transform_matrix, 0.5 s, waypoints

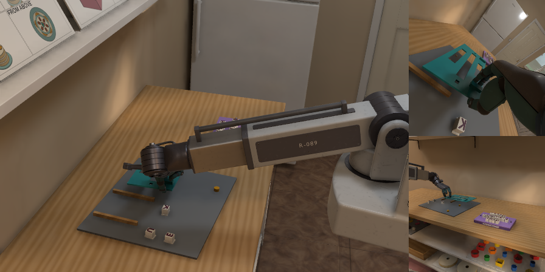R 629 48 881, 3 -25 -97, 14 -96 26, 35, tips 14 21 122, 24 71 123, 6 71 122, -8 29 73, -16 29 64. Base. Camera 52 1296 1753, 31 -83 -46, -93 -37 5
matrix: 0.989 0.143 0.026 0.629 0.145 -0.956 -0.254 0.048 -0.012 0.255 -0.967 0.881; gripper: 0.035; thumb: 0.014 0.021 0.122; index: 0.024 0.071 0.123; middle: 0.006 0.071 0.122; ring: -0.008 0.029 0.073; little: -0.016 0.029 0.064
base: 0.000 0.000 0.000

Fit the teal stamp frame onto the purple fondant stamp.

matrix: 0.987 0.157 0.046 0.583 0.163 -0.951 -0.262 -0.153 0.002 0.266 -0.964 0.881; gripper: 0.020; thumb: 0.019 0.056 0.108; index: 0.022 0.050 0.118; middle: 0.005 0.056 0.117; ring: -0.008 0.029 0.071
